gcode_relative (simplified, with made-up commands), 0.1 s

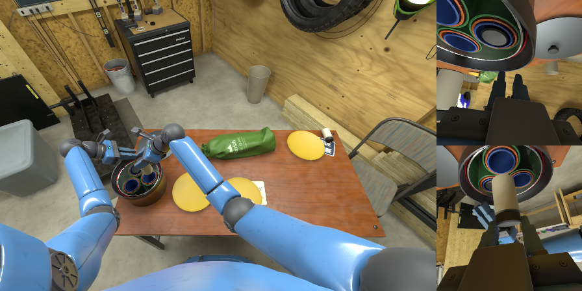R 488 304 251, 1 71 -70, -100 0 -1, 41. L 565 384 171, 34 -65 -68, 88 47 0, 16. Base. Head 0 54. Camera 103 1 875, 59 0 -81, 0 -100 0

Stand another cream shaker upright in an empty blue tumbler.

T1 G91 G1 X-0.1 Y2.1 Z-2.5 A0.2 B0.1 C-0.1 S30.9
